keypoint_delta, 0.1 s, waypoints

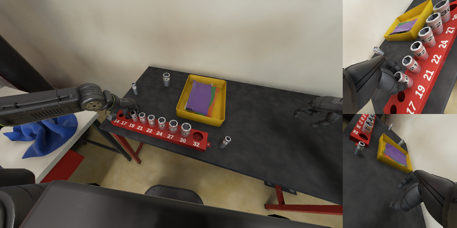R 466 325 229, 11 99 8, -61 0 80, 25, tips 12 13 105, 13 66 105, 5 37 62, -8 34 56, -18 33 50. L -182 433 332, 0 100 0, -67 0 -74, 19, tips 14 -25 104, 20 -57 105, 5 -57 105, -9 -36 47, -18 -35 43. Base. Head 8 52. Camera 502, 0 79 61, 100 0 0

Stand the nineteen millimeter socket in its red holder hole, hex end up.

R501500499497500505502500498t500500500i500500500m500500500r500500499l500500500 L500500500509499509492499490t500501500i500499501m500500500r501501500l501501501 B500500500 E500500
